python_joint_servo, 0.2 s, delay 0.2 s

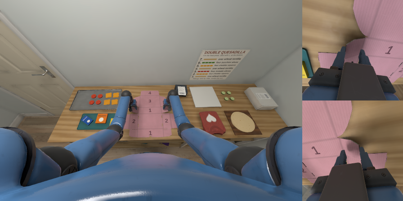R joints -5 24 60 6 -84 3, 568 -148 53, 0 11 -99, 2 -99 -11, 41. L joints -3 22 63 6 -84 3, 564 167 52, 1 -11 -99, 2 -99 11, 41. Torso joints 797. Base. Head 0 57. Camera 98 0 910, 54 0 -84, 0 -100 0
right.servo_j([-0.087, 0.413, 1.053, 0.110, -1.458, 0.058])
right.gripper.move(0.041)
left.servo_j([-0.049, 0.387, 1.093, 0.112, -1.469, 0.056])
left.gripper.move(0.041)
torso.move(0.797)
base.move(0.000, 0.000, 0.000)
head.move(-0.002, 0.996)

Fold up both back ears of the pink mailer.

right.servo_j([-0.033, 0.427, 0.956, 0.141, -1.380, -0.012])
right.gripper.move(0.040)
left.servo_j([0.006, 0.398, 1.001, 0.143, -1.396, -0.014])
left.gripper.move(0.050)
